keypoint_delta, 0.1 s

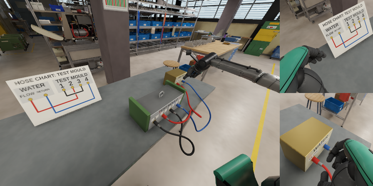R 338 320 603, -31 92 23, 61 0 80, 12, tips 18 28 106, 18 66 108, 7 44 75, -10 40 66, -21 39 59. L -502 186 52, 35 92 17, 43 0 -90, 96, tips 15 12 123, 21 -106 124, 4 -106 126, -13 -106 122, -28 -105 102. Base. Camera 1313, 3 62 78, 100 -4 0

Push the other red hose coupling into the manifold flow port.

R491457480494498487487499491t500499500i500500500m500500500r500500500l500500500 L500500500t500500501i500500501m500501500r500500500l500500500
